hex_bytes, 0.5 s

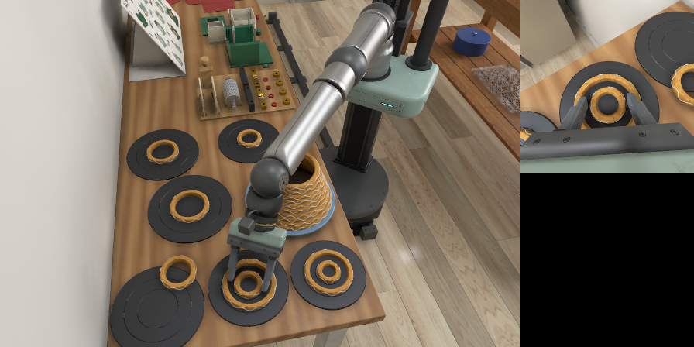R -27 773 390, -19 79 -58, -95 0 31, 65. Camera 1621, 0 75 67, 100 0 0

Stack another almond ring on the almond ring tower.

7D67FC82E7FD7FE7FC56A
